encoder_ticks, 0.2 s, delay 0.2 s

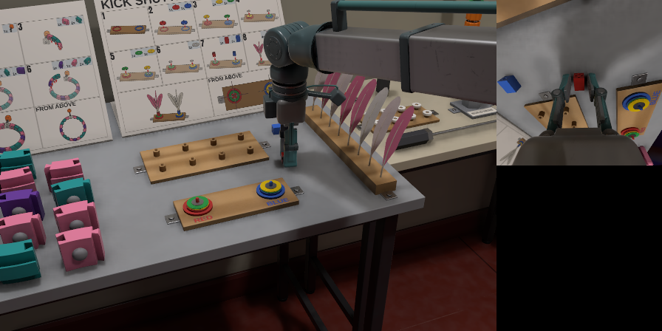R joints -18 78 173 159 0 -79 -60, 790 233 16, 0 0 -100, -98 22 0, 29. Torso joints 691. Base. Camera -84 603 585, 81 -26 -53, -33 -94 -3
1849,2941,173,159,2047,1154,1367,29,691,0,0,2048

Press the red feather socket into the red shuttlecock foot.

1850,2941,173,158,2051,1156,1364,12,691,0,0,2048
